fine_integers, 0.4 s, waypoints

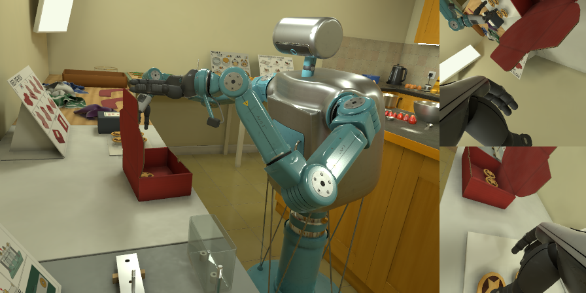R 596 -381 76, 0 1 -100, 64 77 1, 46, tips 15 5 125, 15 88 126, 6 43 74. L 680 153 330, 100 6 0, -6 99 14, 45, tips 15 -17 124, 21 -77 125, 4 -77 125. Base. Camera 784 923 458, -36 -88 -31, -93 35 10
59574,-38104,7585,10656,29537,95,4558,1545,513,12459,1493,8806,12573,647,4336,7425,68015,15267,32992,677,15710,1605,4517,1513,-1672,12416,2088,-7685,12511,377,-7693,12500,0,0,0

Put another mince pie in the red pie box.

59439,-40248,7285,10670,29532,17,4579,1548,572,12455,1497,8828,12572,648,4337,7437,68024,15257,32962,671,15710,1610,4555,1522,-1644,12416,2061,-7693,12506,379,-7700,12496,-7,15,4
